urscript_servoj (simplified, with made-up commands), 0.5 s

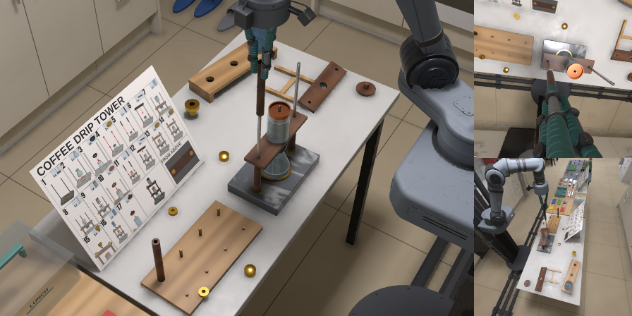R joints 25 -59 15 80 -32 102 -49, 488 129 433, 0 0 -100, 78 -62 0, 16. Torso joints 830. Base. Camera -72 1065 1369, 37 -56 -74, -83 -55 0
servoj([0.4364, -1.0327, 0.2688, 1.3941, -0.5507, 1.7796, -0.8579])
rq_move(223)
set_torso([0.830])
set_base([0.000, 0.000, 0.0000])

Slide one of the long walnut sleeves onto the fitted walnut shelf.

servoj([0.4918, -1.1005, 0.3043, 1.5218, -0.4611, 1.5684, -0.7555])
rq_move(232)
